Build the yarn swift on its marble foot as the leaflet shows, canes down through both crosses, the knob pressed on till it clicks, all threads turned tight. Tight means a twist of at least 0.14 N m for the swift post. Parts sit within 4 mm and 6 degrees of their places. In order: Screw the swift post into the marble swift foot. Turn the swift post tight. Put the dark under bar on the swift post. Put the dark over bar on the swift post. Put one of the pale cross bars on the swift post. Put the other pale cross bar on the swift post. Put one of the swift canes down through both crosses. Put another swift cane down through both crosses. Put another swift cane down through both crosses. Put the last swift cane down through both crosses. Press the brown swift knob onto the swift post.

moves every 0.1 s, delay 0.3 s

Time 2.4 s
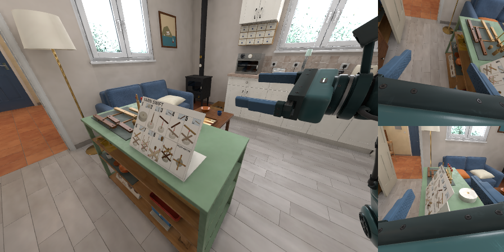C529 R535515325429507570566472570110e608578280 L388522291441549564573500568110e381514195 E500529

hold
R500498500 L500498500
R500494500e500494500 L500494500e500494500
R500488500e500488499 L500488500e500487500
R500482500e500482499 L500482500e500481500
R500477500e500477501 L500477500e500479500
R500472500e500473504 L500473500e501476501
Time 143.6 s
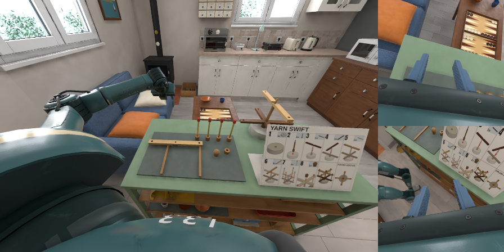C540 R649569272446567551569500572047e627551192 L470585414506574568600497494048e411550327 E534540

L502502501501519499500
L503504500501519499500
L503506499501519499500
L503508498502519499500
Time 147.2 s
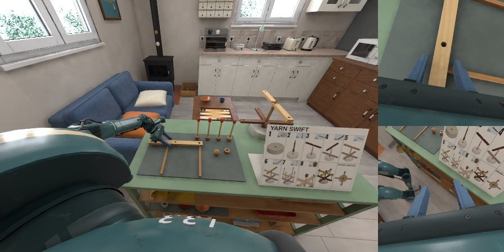C540 R649569272446567551569500572047e627551192 L470649384563577497495500400048e416572322 E534540

hold
hold
hold
L501500500
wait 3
L500500500500500500460
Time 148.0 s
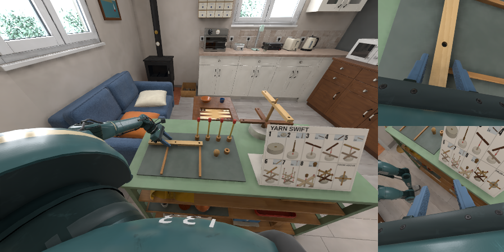C540 R649569272446567551569500572047e627551192 L470649384563577497495500400048e416572322 E534540

L500500500500500500460
L500500500500500500460
L500500500500500500466
hold
hold
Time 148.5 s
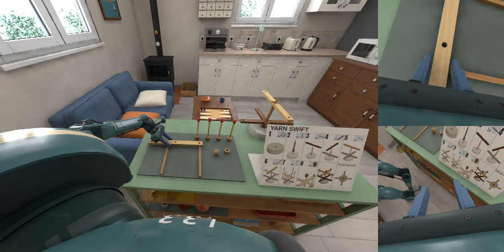C540 R649569272446567551569500572047e627551192 L471649384563577497495500400034e416572322 E534540

L500496500
L500491500
L499480500
L499468500
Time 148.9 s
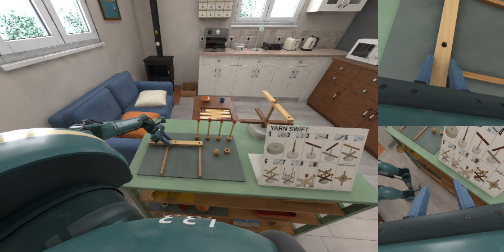C540 R649569272446567551569500572047e627551192 L471649384563577497495500400029e416572322 E534540

L497456501
L495450502
L492446502
L491446502
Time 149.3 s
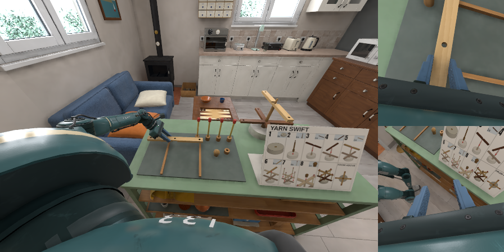C540 R649569272446567551569500572047e627551192 L470639384563578497496500400029e412567322 E534540

L490447502
L489446504
L488447505
L488448507
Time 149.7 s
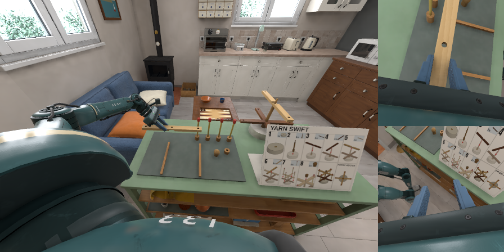C540 R649569272446567551569500572047e627551192 L467616385563578497496500400029e405556320 E534540

L489449509
L489449511
L490457510
L493469508
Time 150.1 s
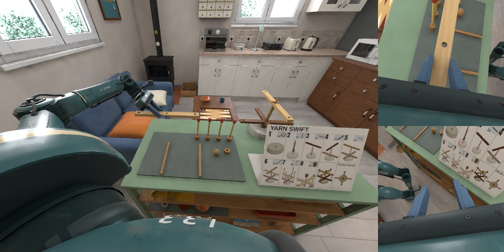C540 R649569272446567551569500572047e627551192 L462594388563578497496500400029e402549319 E534540

L497482505
L499493502
hold
hold
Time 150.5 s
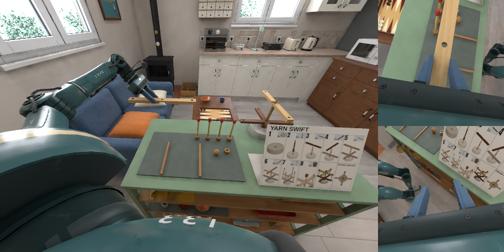C540 R649569272446567551569500572047e627551192 L458577392563578497496500400029e404547322 E534540

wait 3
L499500500500501499500
hold
L500500500500500500500
hold
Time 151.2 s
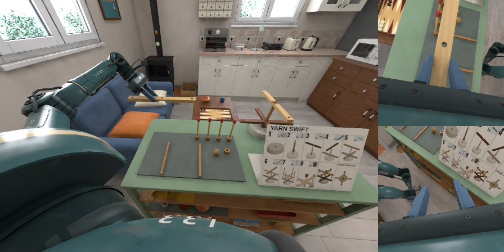C540 R649569272446567551569500572047e627551192 L458577392563578497496500400029e405547322 E534540

B501500499
B505497493
B513491483
B523483470
